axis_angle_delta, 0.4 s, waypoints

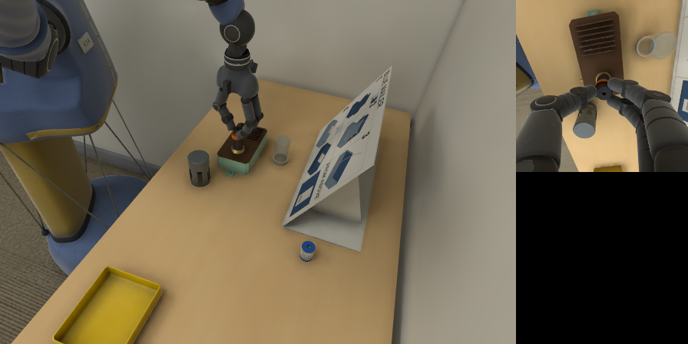R 582 -359 124, 0 -1 -100, 77 -64 1, 16, tips 0 -19 175, 15 18 178, -15 19 178. Base. Camera 524 -1115 686, 12 71 -69, 99 -12 5

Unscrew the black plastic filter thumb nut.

position: 0.0 0.0 0.1; rotation: 0.49 0.43 -0.76 0.4; gripper: 2.4; thumb: 0.0 -0.4 0.0; index: 0.0 0.4 0.0; middle: 0.0 0.4 0.0
base: 0.0 0.0 0.0
